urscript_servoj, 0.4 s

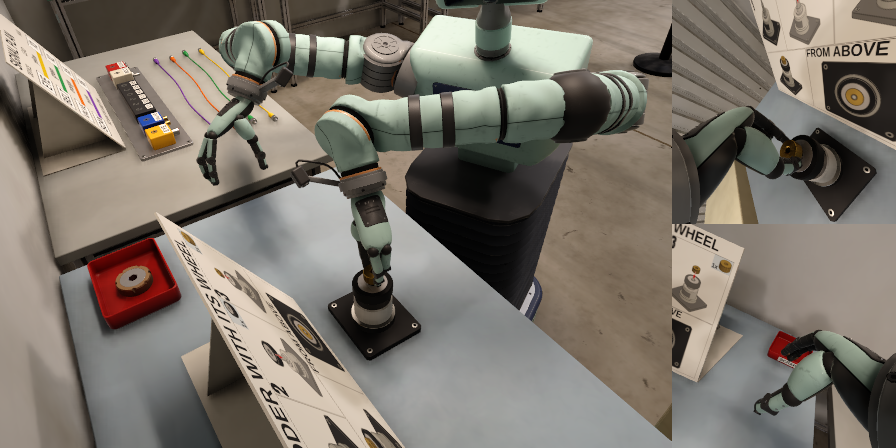R joints 95 80 -47 112 102 -101 123, 600 -234 176, 21 35 -91, 87 -50 1, 70, tips 13 -2 105, 18 81 106, 4 81 106. L joints 131 29 -96 67 130 -125 159, 632 36 111, 0 0 -100, -57 -82 0, 13, tips 12 -21 104, 12 -56 106, 6 -37 53. Torso joints 118. Base. Camera 1042 286 619, -61 -45 -65, -55 83 -6
servoj([1.6595, 1.4005, -0.8192, 1.9519, 1.7806, -1.7664, 2.1523]) # right
rq_move(33) # right
set_thumb([0.013, -0.002, 0.105]) # right
set_index([0.018, 0.081, 0.106]) # right
set_middle([0.004, 0.081, 0.106]) # right
servoj([2.2805, 0.5007, -1.6669, 1.1730, 2.2702, -2.1841, 2.7787]) # left
rq_move(214) # left
set_thumb([0.012, -0.021, 0.104]) # left
set_index([0.012, -0.056, 0.106]) # left
set_middle([0.006, -0.037, 0.053]) # left
set_torso([0.118])
set_base([0.000, 0.000, 0.0000])

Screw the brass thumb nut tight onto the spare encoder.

servoj([1.6610, 1.3984, -0.8204, 1.9511, 1.7802, -1.7682, 2.1538]) # right
servoj([2.2519, 0.5370, -1.6270, 1.2377, 2.1838, -2.1388, 2.6990]) # left
rq_move(255) # left
set_thumb([0.013, -0.035, 0.100]) # left
set_index([0.014, -0.042, 0.102]) # left
set_middle([0.006, -0.038, 0.053]) # left
set_base([0.000, 0.000, -0.0001])
